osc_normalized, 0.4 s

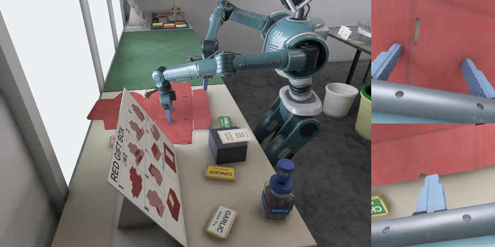R 431 42 100, 7 -1 -100, 11 -99 1, 0. L 596 167 17, -17 -1 -99, 7 -100 0, 95. Base. Camera 437 1251 678, 7 -83 -55, -100 -7 -2

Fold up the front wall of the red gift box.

[-0.281, 0.272, -0.145, -0.026, -0.082, 0.444, 1.00, 0.000, 0.000, 0.000, 0.000, 0.000, 0.000, -0.73, 0.000, 0.000, 0.000]
